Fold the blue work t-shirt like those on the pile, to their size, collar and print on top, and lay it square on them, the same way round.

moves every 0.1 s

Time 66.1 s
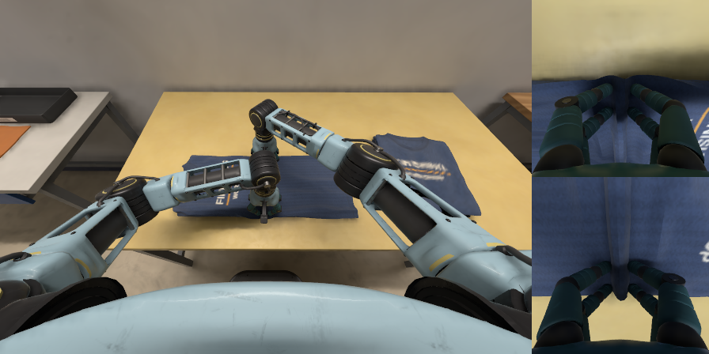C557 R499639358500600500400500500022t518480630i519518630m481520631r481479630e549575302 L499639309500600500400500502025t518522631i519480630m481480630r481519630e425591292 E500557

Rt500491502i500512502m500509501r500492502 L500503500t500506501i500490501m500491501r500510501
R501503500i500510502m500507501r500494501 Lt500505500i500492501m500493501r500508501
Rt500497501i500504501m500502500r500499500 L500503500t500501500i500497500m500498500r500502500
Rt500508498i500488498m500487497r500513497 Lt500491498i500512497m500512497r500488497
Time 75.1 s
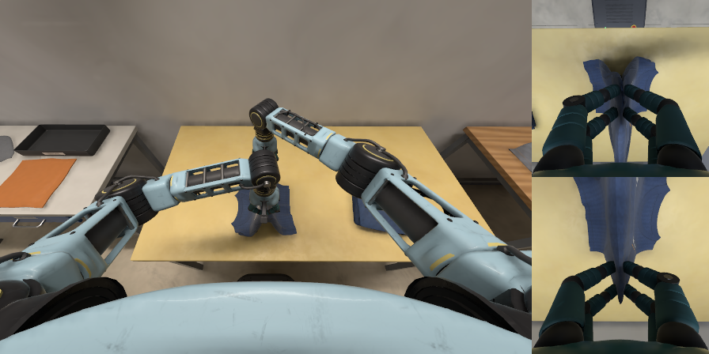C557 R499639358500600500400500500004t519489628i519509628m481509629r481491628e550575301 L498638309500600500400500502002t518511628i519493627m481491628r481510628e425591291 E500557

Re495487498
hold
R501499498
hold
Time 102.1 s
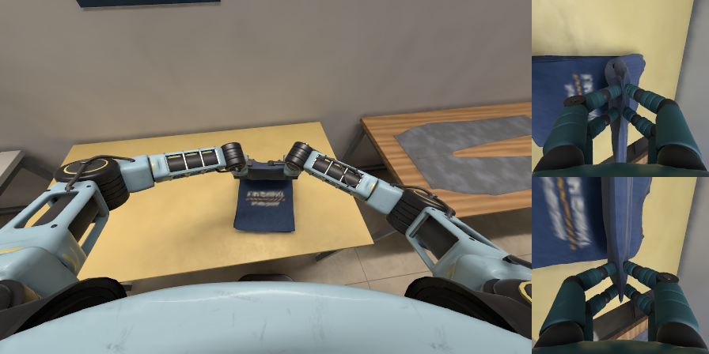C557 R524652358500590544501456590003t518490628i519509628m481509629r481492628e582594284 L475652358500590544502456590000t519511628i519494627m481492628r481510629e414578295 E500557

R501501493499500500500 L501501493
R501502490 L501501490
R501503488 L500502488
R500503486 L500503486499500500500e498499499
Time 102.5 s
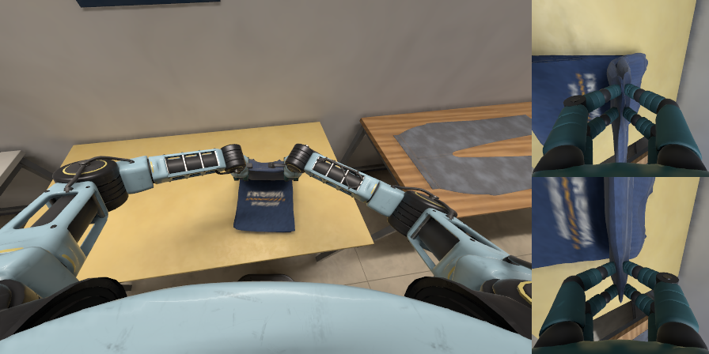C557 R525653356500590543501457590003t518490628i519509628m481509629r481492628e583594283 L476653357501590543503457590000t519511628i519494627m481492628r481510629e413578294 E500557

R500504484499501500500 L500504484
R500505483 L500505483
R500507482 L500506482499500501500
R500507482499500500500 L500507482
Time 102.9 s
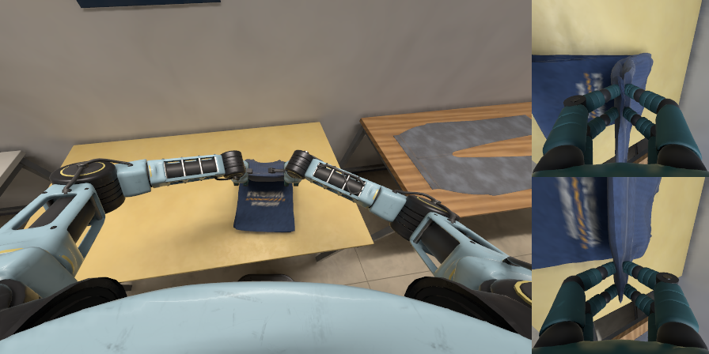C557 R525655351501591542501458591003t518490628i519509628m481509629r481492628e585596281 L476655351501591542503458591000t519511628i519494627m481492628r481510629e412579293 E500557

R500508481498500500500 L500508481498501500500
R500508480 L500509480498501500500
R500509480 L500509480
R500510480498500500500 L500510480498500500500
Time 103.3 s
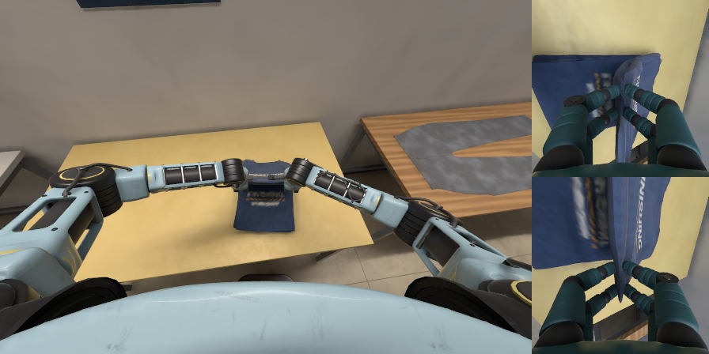C557 R525658345501591541501459591003t518490628i519509628m481509629r481492628e586597279 L476658345501591541503459591000t519511628i519494627m481492628r481510629e411580292 E500557

R500511481 L499511481
R500512482 L499512482498500500500
R500513482499500500500 L499512483
R500513483498500500500 L500513483
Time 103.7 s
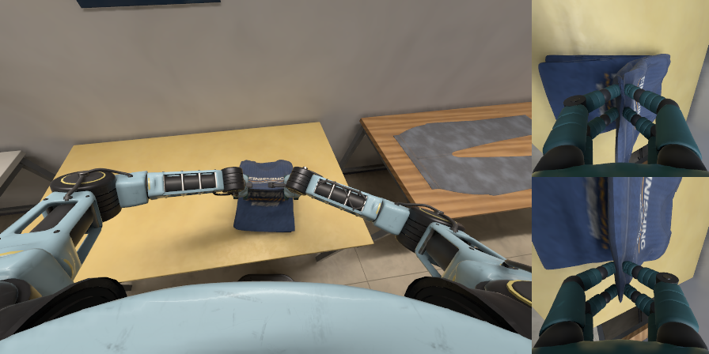C557 R524662339501592539501461592003t518490628i519509628m481509629r481492628e588599276 L475662340500592539503461592000t519511628i519494627m481492628r481510629e410582290 E500557

R500513484 L500513483499500500500
R500513485 L500513484498500500500
R500513486499500500500 L500513486
R501513487 L500513487
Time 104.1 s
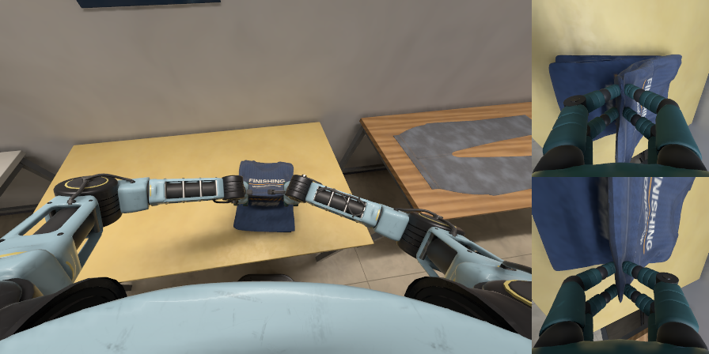C557 R524667334501593538501462593003t518490628i519509628m481509629r481492628e588600274 L475667335500593537503463593000t519511628i519494627m481492628r481510629e410584289 E500557

R501513489498500500500 L500512488499500500500
R500512490 L500512489
R500511490 L500511491499501500500
R500509492 L500509493
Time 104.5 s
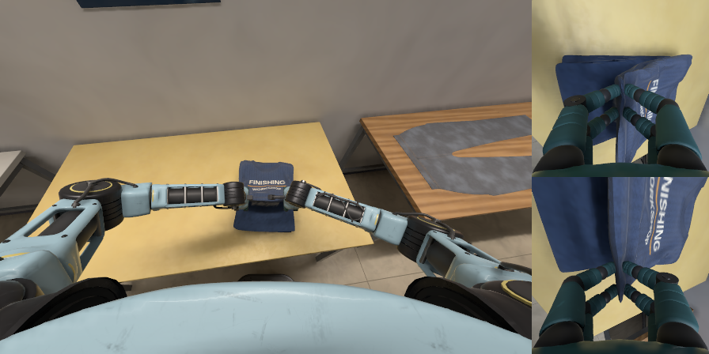C557 R524671331501593536500464593003t518490628i519509628m481509629r481492628e588602272 L475671331500593536503464593000t519511628i519494627m481492628r481510629e410587288 E500557

R500507493 L500507494
L500505495499500500500e502500502
R500502497e500499502
hold
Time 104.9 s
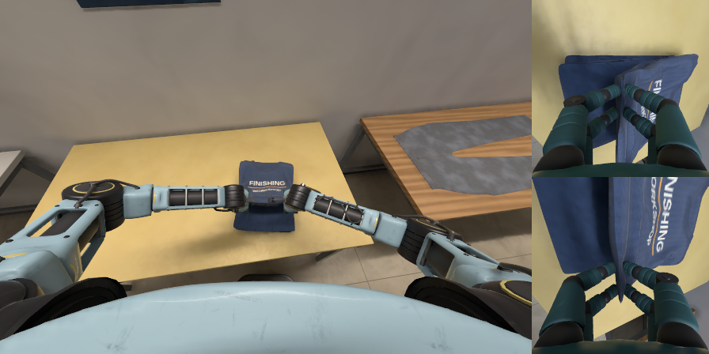C557 R524673329501593536500464593003t518490628i519509628m481509629r481492628e588602271 L475673330500593536503464593000t519511628i519494627m481491628r481510629e411587288 E500557

hold
hold
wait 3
R500500497499501501500 L499499496501500500500
R499500495 L499500494
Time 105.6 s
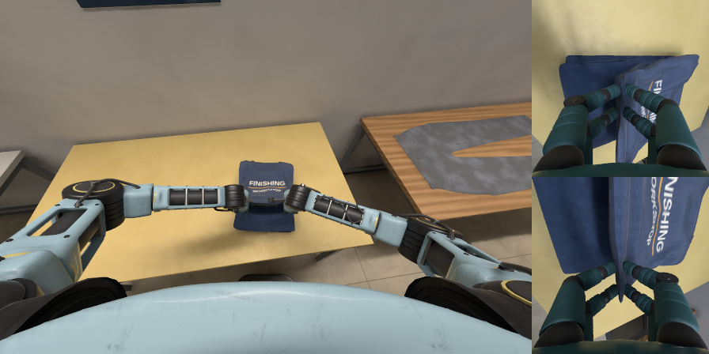C557 R524673329501593536501464593003t518490628i519509628m481509629r481492628e588602272 L475673330501593536503464593000t519511628i519494627m481491628r481510629e411587288 E500557

R499501492 L499501491
R499501490 L499502490
R500502489 L499502489
R500503488 L500503488
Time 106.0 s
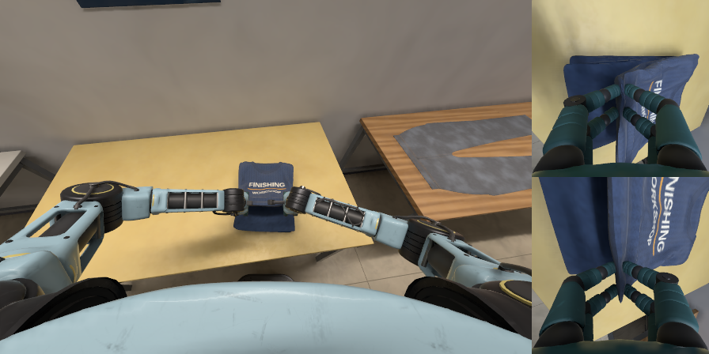C557 R524674327500593536501464593003t518490629i519509628m481509629r481492628e588602271 L475674327500593536503464593000t519511628i519494627m481491628r481510629e410587287 E500557

R500504487499500500500 L500504487499500500500
R500505487 L500505487
R500505487 L499506487499500500500
R499506487499500500500 L499506487499500500500
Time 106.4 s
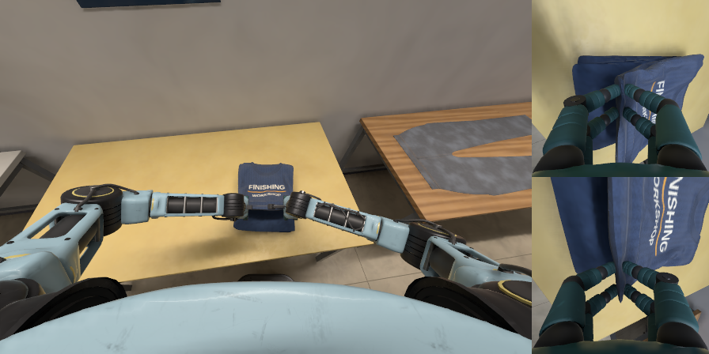C557 R524675323500594535501465594003t518490629i519508628m481509629r481492628e589603269 L475675324500593535503465593000t519511628i519494627m481491628r481510629e409589286 E500557

R499507487498501500500 L500507486
R500508487 L500507487499500500500
R500508488 L500508488499501500500
R500509488499500500500 L500509489498501500500
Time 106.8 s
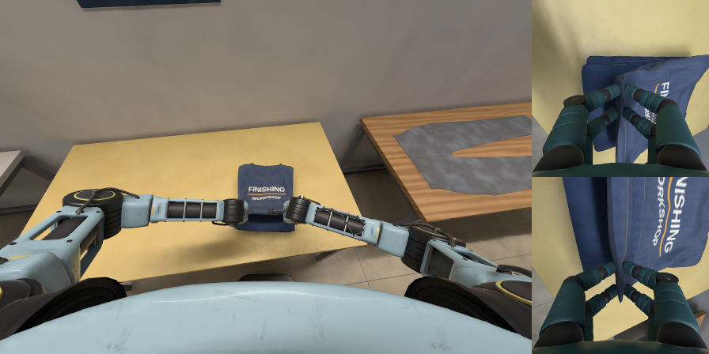C557 R524678319500594533502467594003t518490629i519508628m481509629r481492628e589604267 L475678320500594534503466594000t519510628i519494627m481491628r481510629e409590285 E500557

R500509489498500500500 L500510489
R500510489 L500510489498500500500
R500510491498500501500 L500510490
R500510491 L500510491
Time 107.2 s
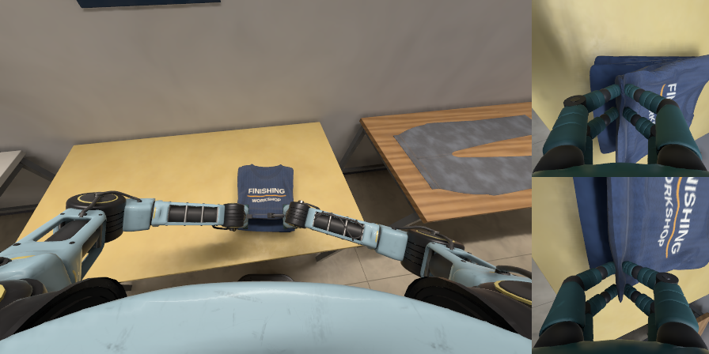C557 R524681316500595532501468595003t518490629i519508628m481509629r481492628e589605266 L475681316500595532503468595000t519510628i519494627m481491628r481510629e410592283 E500557

R500510492 L500510492499500500500
R500510493499500500500 L499510493498500500500
R500510494 L500509494
R500509495498500500500 L500509495
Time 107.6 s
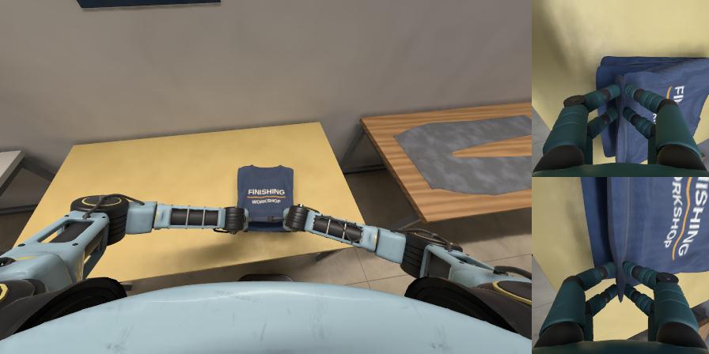C557 R524685314500595531501469595003t518490629i519508628m481509629r481492628e588606265 L475685314500595531503469595000t519510628i519494627m481491628r481510629e411593283 E500557

R500508496 L500508496
R500506496 L500507496499500500500
hold
hold
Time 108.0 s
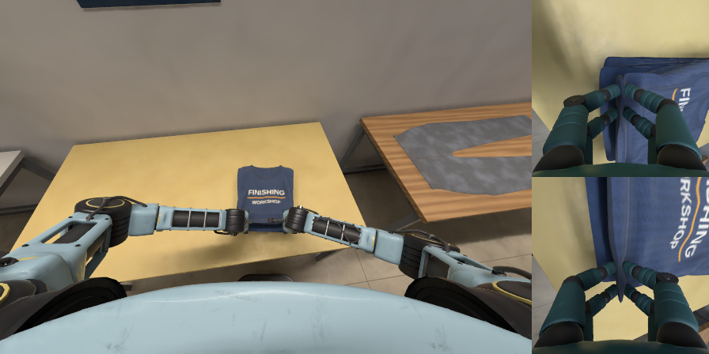C557 R524687313500596529501471596003t518489629i519508628m481509629r481492628e587606264 L475688313500595530502470595000t519510628i519494627m481491628r481509629e412594282 E500557

R500500499
R500500499
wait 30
R500502499 L500502499500501500500
R501504499500500499500 L500504499499501500500
R501507498e497500504 L500507498
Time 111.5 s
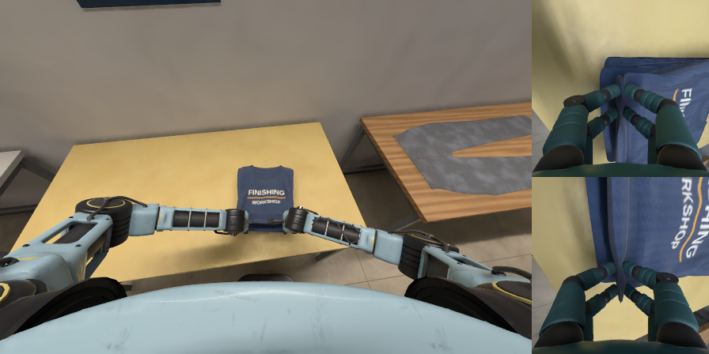C557 R524688313500596529501471596003t518489629i519508628m481509629r481492628e587606264 L475688313500595530503470595000t519510628i519494627m481491628r481509629e412595282 E500557

R501508497499500500500 L500508497
R500509497499500500500 L499509497499500501500e505501502
R500509497 L499509497
R500508498499500500500 L500508498
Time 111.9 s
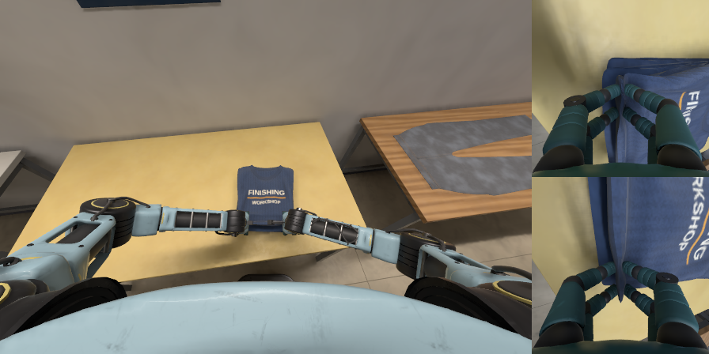C557 R524691312500596529501471596003t518489629i519508628m481509629r481492628e586607265 L475691313500596529503471596000t519510628i519494627m481491628r481509629e413595282 E500557

R500507498 L500507498499500500500
R500505498499500500500
hold
hold
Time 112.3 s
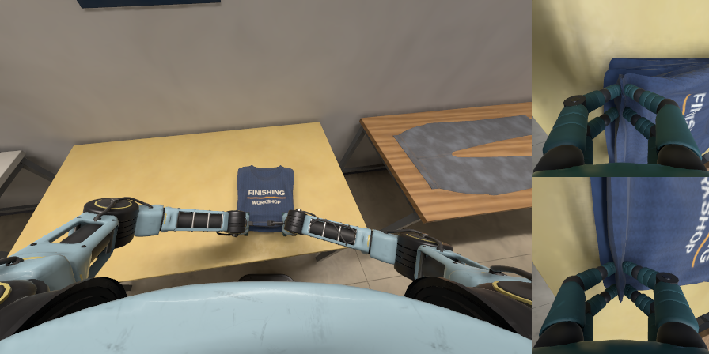C557 R524693312500596528501472596003t518489629i519508628m481509629r481492628e585607265 L475693313500596528503472596000t519510628i519494627m481491628r481509629e414596283 E500557

hold
R501501500499500500500 L500502498499500500500
Rm500465473r500534474 L500503497498500500500t499478488i500530479m500533477r500467477
R501501499498500500500t501518491i500474484m500472483r500527484 L500503496t499483492i500523486m500526484r500474484
R501501498t501504498i500493497m500492496r500507497 L499502496497500500500t499486494i500519489m500522488r500478488
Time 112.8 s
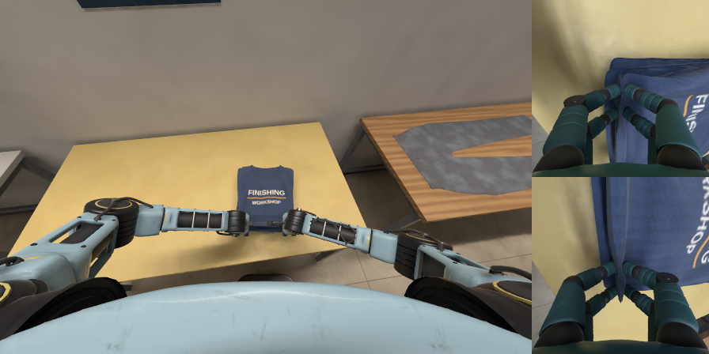C557 R524693312500596527501473596003t518489629i519508628m481509629r481492628e585607266 L475693312500596527503473596001t519510628i519494628m481491629r481509629e414596283 E500557

R501501497498500500500t501494502i500508503m500507502r500492503 L500501495t500491496i500513493m500515492r500484492
R501500496498500500500t501490502i500513503m500513502r500487502 L500501495497500500500t500502501i500498500m500500499r500500499
R500500495498500500500t500489502i500515503m500514502r500485502 L500501494t500510503i500487503m500489502r500511502
R500499494498500500500t500491501i500514501m500513501 L500501494498500500500t500511503i500486503m500488502r500512502
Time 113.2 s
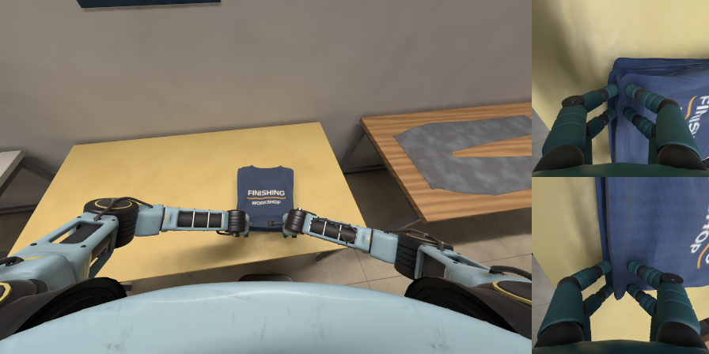C557 R524693311500597524501476597022t519480631i519518631m481519631r481481631e585607265 L475693311500597524503476597008t519514629i519489629m481488629r481513629e414596282 E500557

R500499494498500500500t500494500i500508500 L499500494498500500500t500515502i500482502m500484502r500516502
R500499494498500500500t500495500i500506500m500506500r500495500 L499500494498500500500i500491501m500492501
R500500494498500500500t500496500r500496500 L499500494498500500500t500513500i500492500m500492500r500515501
R500500494498500500500 L500500494498500500500t500510499r500508500
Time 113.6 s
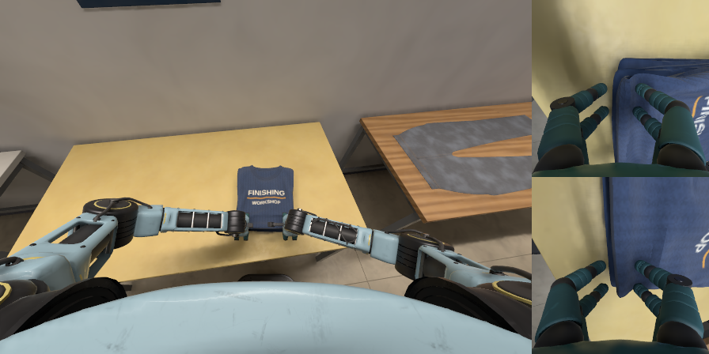C557 R524693309500597522501478597038t519473631i519527631m481527631r481474631e586607265 L475693309500597522503478597038t519529631i519474631m481475631r481528631e414596282 E500557

R500500493498500500500r500498500 L500500493498500500500r500502500
R500499493498500500500 L500500493498500500500t500501500i500503500m500502500r500497500
Lt500488498i500516496m500516496r500484496
R500500497 Lt500476494i500532488m500532488r500468489
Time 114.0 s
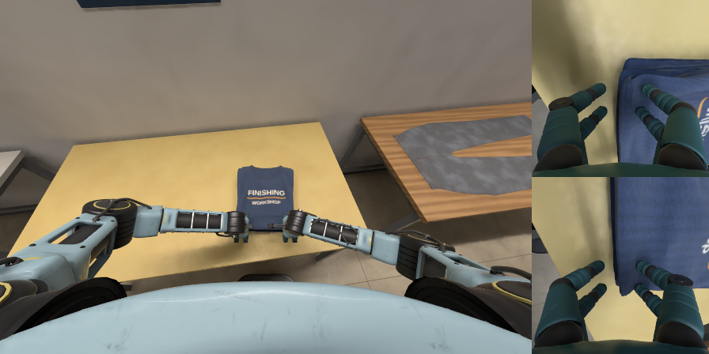C557 R524693307500598520501480598040t519472631i519528631m481528631r481472631e586607264 L475694307500598520503480598040t519532631i519476631m481476631r481528631e414596282 E500557

Lt500467488i500541477m500542477r500457478
Lt500478493i500527486m500528486r500471487
Lt500492500i500507499m500513496r500486496
Lt500499503i500497505m500505500r500494500
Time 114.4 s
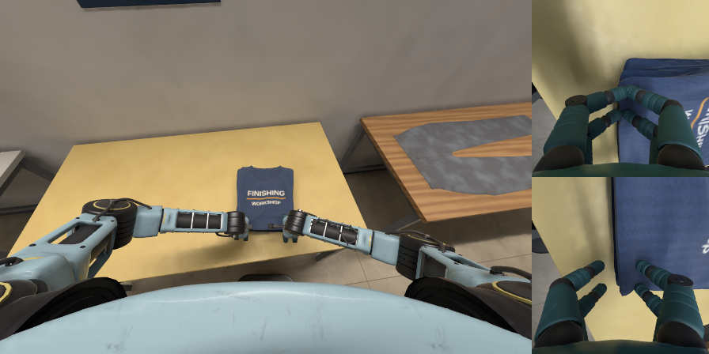C557 R524693307500598520501480598040t519472631i519528631m481528631r481472631e586607264 L475694307500598520503480598000t519511626i519501622m481494625r481510626e414596282 E500557

Lt500501502i500495505m500503501r500497500
Rt500498500i500502500m500502500r500498500 Lt500501501i500495504m500501501r500498500
R500498499t500496500i500504500m500504500r500496500 L500498499t500504502i500493504m500498502r500502501
R499496498500501499500t500498500i500502500m500502500r500498500 L501496498499500500500i500491504m500494502r500504502
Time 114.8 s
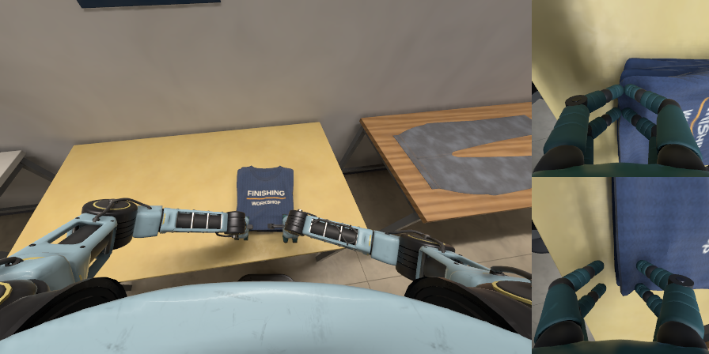C557 R524693307500598520501480598043t519470631i519529631m481530631r481470631e586607265 L475693307500598520503480598001t519512628i519495627m481494628r481510628e414596282 E500557

R499495498t500495500i500506500m500506500r500494500 L501494498t500517503i500477504m500478503r500519503
R499494498t500498500i500503500m500502500r500498500 L501494498i500479503r500517503
R500493498500500500500t500493500i500508500m500508500r500492500 L500493498t500514501i500482502m500482502r500516502
R500492498t500498500i500502500m500502500r500498500 L500493498t500508500
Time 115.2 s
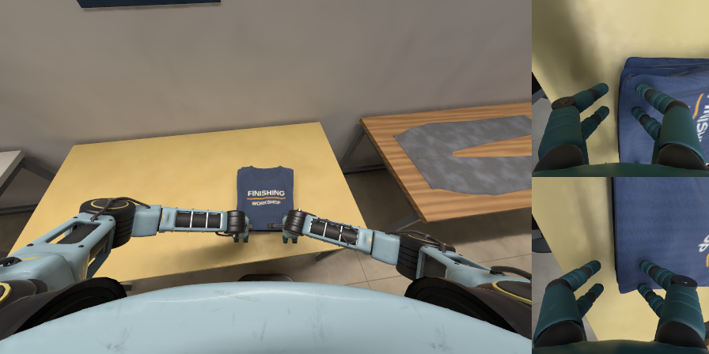C557 R524692307501598520501480598052t519466631i519534631m481534631r481466631e586607264 L475692307500598519503481598038t519528631i519474631m481474631r481526631e413595282 E500557

R501492497t500492500i500508500m500509500r500491500 L500492498t500509500i500488500m500489500r500511500
R500492497t500498500i500502500m500503500r500497500 L500492498t500504500i500495500m500496500r500504500
R500493498t500491500i500509500m500509500r500491500 L500492498t500510500i500487500m500488500r500512500
R500493498 L500493498t500511500i500488500m500487500r500513500
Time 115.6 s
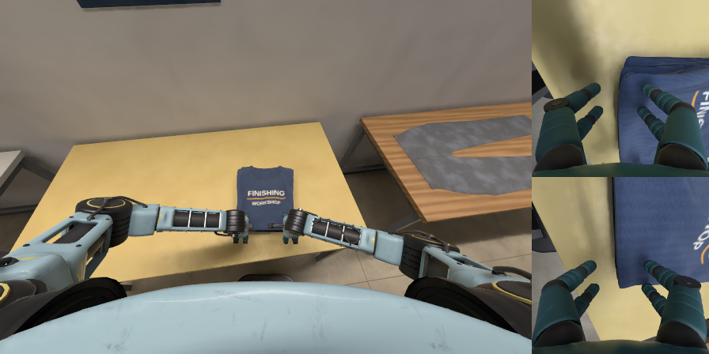C557 R524689306501598520501480598064t519460631i519539631m481540631r481460631e587606264 L475689306500598519503481598055t519536631i519465632m481466631r481534631e412594282 E500557

R500494498 L500494499
R500494498 L500494499i500494499
hold
hold
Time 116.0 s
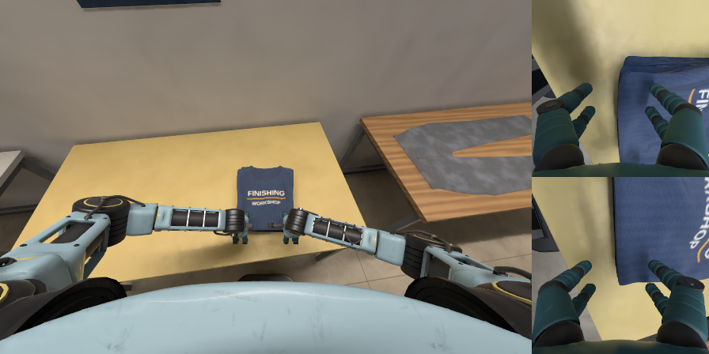C557 R524687306501598520501480598075t519454631i519545631m481545631r481455631e588606264 L475687306500598519503481598075t519546631i519455631m481455631r481545631e411594282 E500557

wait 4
R499500500
hold
hold
hold
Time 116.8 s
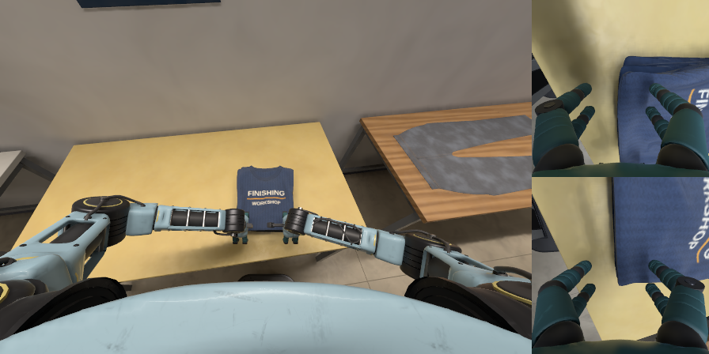C557 R524687306501598520501480598075t519454631i519545631m481545631r481455631e588606264 L475687306500598519503481598075t519546631i519454631m481454631r481546631e411594282 E500557

R500497499t500499500i500502500m500502500r500498500 L500497499t500501500i500499500m500499500r500501500
R501493499499500500500t500497500i500503500m500503500r500497500 L500493499t500502500i500497500m500497500r500502500
R501490499 L499490499499500500500
R502487500t500496500i500504500m500504500r500496500 L498487499t500504500i500496500m500496500r500504500
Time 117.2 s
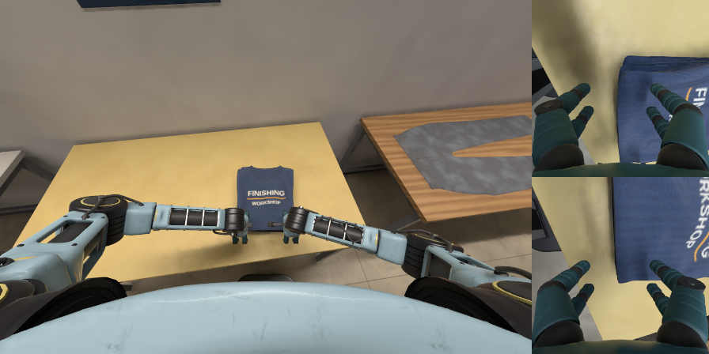C557 R524685306501598519501481598080t519452631i519547631m481547631r481453631e588606265 L475685306500598519503481598079t519548631i519452631m481452631r481547631e410593283 E500557

R503485500499500500500 L497485500498500500500
R505483501498500500500t500496500i500505500m500505500r500495500 L496483501t500505500i500495500m500495500r500505500
R508481502497500500500 L493482502498500500500e491487505
R510480503497500500500t500495500i500506500m500506500r500494500 L490480503498500500500t500505500i500494500m500494500r500506500
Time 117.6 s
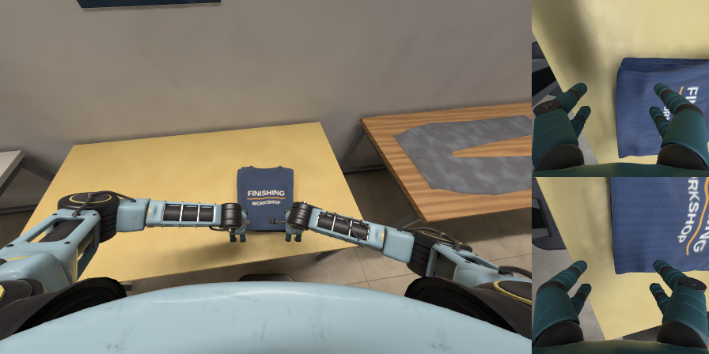C557 R526680307500599517501483599088t519448631i519552631m481552631r481448631e591604265 L473680307500599517503483599089t519553631i519448631m481448631r481552632e407590283 E500557

R513479504497500500500 L487479504497500500500i500496500
R517479505497500500500t500494500i500506500m500506500r500494500 L484479505497500500500t500506500i500494500m500494500r500506500
R521479506 L481478506497500500500
R525479507497500500500t500494500i500506500m500506500r500494500e520483503 L477479508497500500500t500506500i500494500m500494500r500506500
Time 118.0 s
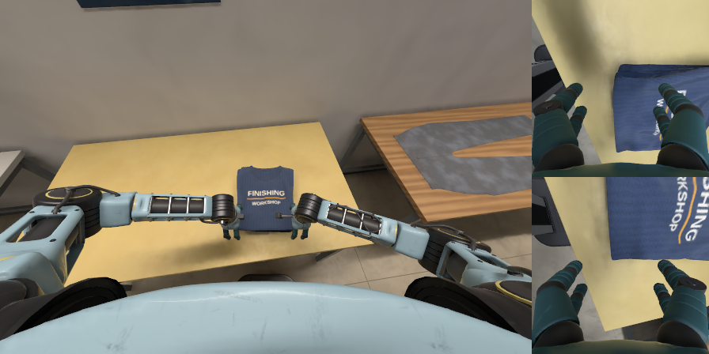C557 R531673308500599514501486599101t519441631i519558631m481558631r481442631e596600265 L468673309500599514503486599101t519559631i519442631m481441631r481558632e402585283 E500557

R529479509497500500500 L473479510497500500500
R532480510497500500500t500495500i500506500m500506500r500494500 L470480511497500500500t500505500i500494500m500494500r500506500
R535481512497500500500 L467481512497500500500i500496500
R537483512497500500500t500497500i500504500m500504500r500496500 L464482512t500503500i500496500m500496500r500504500
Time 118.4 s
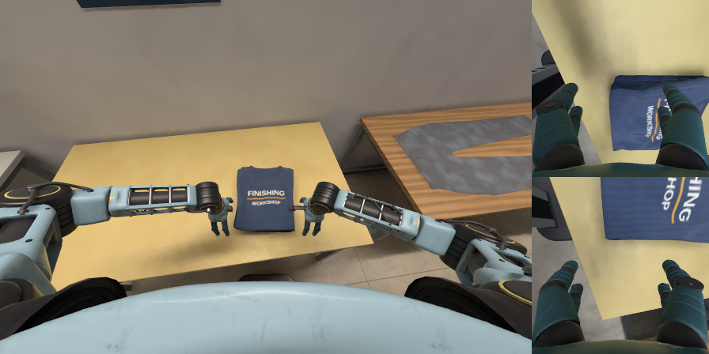C557 R542666312500599510501490599112t519436631i519564631m481564631r481435631e603594265 L458666313501599510503490599112t519565631i519435631m481435631r481564631e395579281 E500557

R539484512497500500500t500498500 L463484512498500500500
R540485512497500500500 L462485513498500500500
R540487513 L463487513497500501500
R538488512498500499500 L464489513
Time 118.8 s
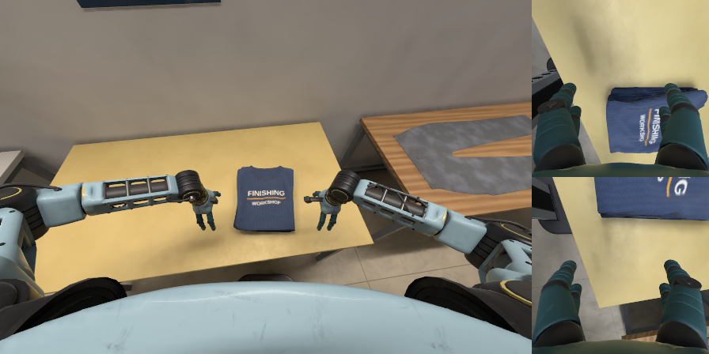C557 R555661316499600508501492600112t519434631i519566631m481566631r481434631e610587263 L445661317501600508503492600112t519566631i519434631m481433631r481566631e388573276 E500557

R535490511498500499500 L467490512498500501500
R532491510 L469492510
R527493509498500500500 L474493508499500500500
R522495507 L479494507499500500500
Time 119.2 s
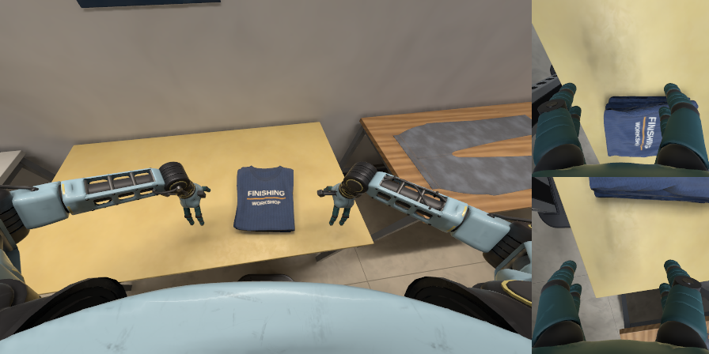C557 R565659320500600505501495600112t519434631i519566631m481566631r481434631e614582262 L436659321500600506503494600112t519566631i519434631m481433631r481566631e384569273 E500557

R514497504 L486496504
R508498501
hold
hold
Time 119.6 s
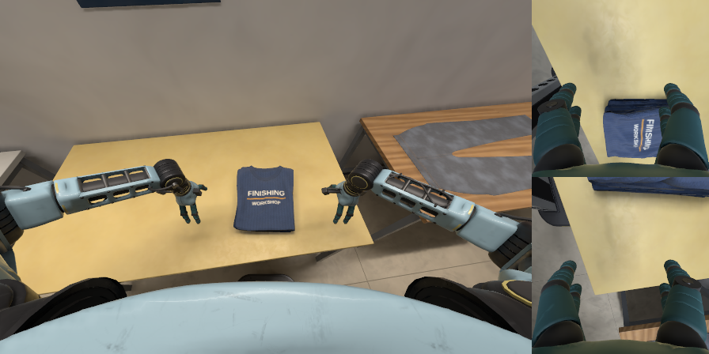C557 R568658321500600505501495600112t519434631i519566631m481566631r481434631e615581261 L433658322500600505503495600112t519566631i519434631m481433631r481566631e383568272 E500557

hold
hold
hold
hold
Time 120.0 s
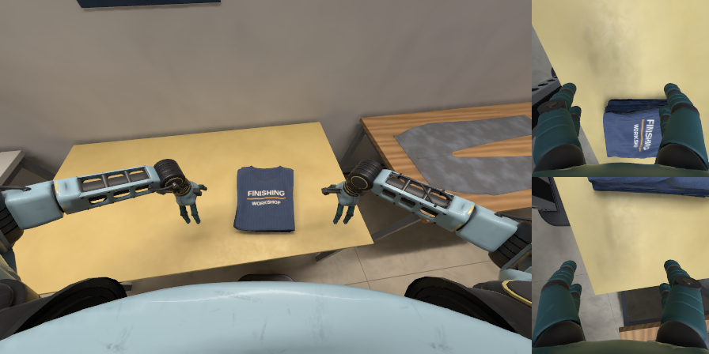C557 R568658321500600505501495600112t519434631i519566631m481566631r481434631e615581261 L433658322500600505503495600112t519566631i519434631m481433631r481566631e383568272 E500557

hold
hold
hold
hold
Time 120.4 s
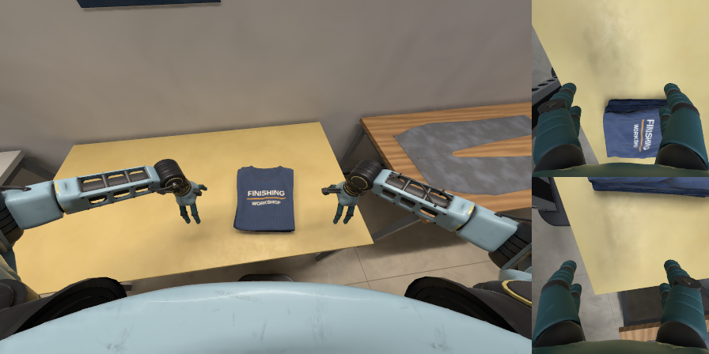C557 R568658321500600505501495600112t519434631i519566631m481566631r481434631e615581261 L433658322500600505503495600112t519566631i519434631m481433631r481566631e383568272 E500557

done
